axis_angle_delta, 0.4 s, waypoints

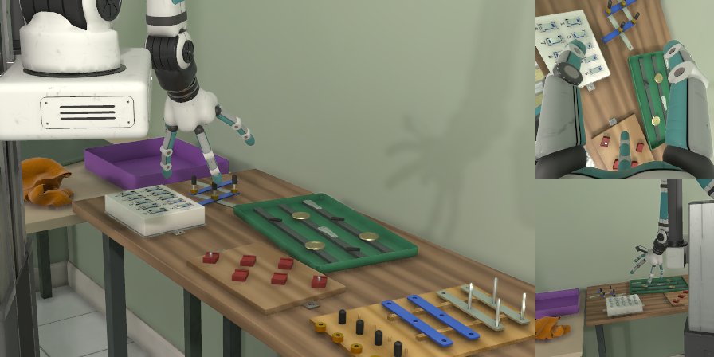R 261 401 188, 26 50 -83, 73 -66 -17, 158, tips 0 -90 147, 86 -28 147, 53 73 146, -53 73 147, -86 -28 147. Camera 193 -1296 634, 11 95 -29, 99 -11 1

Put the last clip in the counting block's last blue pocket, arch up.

done
